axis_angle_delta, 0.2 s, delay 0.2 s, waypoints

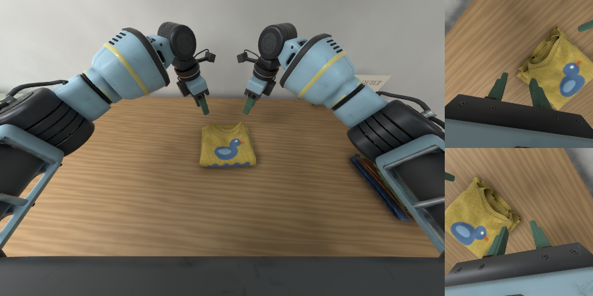R 661 -97 901, 9 18 -98, 88 -48 -1, 46. L 655 73 904, 9 -18 -98, -86 -51 1, 46. Base. Head 0 52. Camera 212 0 1230, 62 0 -79, 0 -100 0

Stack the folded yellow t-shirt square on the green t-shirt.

right position: -1.4 -0.6 0.2; rotation: 0.13 0.27 -0.95 15.3
left position: -1.4 0.6 0.4; rotation: -0.14 0.27 0.95 15.8
base: 0.0 0.0 0.0
head: 0.1 0.0
